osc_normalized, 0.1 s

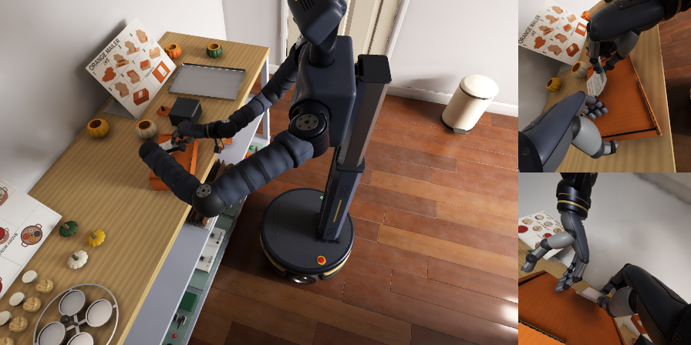R 579 55 976, 74 10 -67, 66 9 74, 0, tips 16 41 124, 17 53 125, 7 45 63, -10 43 56, -22 42 51. L 591 171 941, -2 13 -99, -43 89 13, 55, tips 15 -12 124, 21 -80 125, 4 -83 125, -12 -83 122, -28 -85 109. Base. Camera 110 867 1951, 10 -58 -81, -99 -12 -3

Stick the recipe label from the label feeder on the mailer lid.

[0.013, 0.002, 0.018, 0.000, 0.000, 0.000, 1.00, 0.000, 0.000, 0.000, 0.000, 0.000, 0.000, 0.000, 0.000, 0.000, 0.000, 0.000, 0.000, 0.000, 0.000, 0.000, 0.000, 0.000, 0.000, 0.000, 0.000, 0.000, -0.19, 0.000, 0.000, 0.000, -0.003, -0.007, -0.003, 0.000, 0.005, -0.006, 0.000, 0.000, 0.000, 0.000, 0.000, 0.000, 0.000, 0.000, 0.000]
